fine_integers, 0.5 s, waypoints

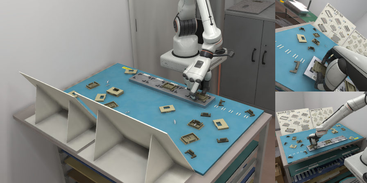R 469 367 30, 3 2 -100, 100 0 3, 21, tips 24 37 155, 24 96 156, 9 64 89, -15 61 79, -31 59 72. Base. Camera 1700 1137 904, -63 -60 -50, -66 75 -7
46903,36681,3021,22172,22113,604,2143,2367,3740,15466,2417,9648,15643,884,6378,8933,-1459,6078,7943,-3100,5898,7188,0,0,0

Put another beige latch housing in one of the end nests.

46937,36588,2907,22175,22116,612,2118,2365,3701,15467,2409,9659,15649,886,6320,8964,-1496,6127,7907,-3013,5857,7228,3,8,4
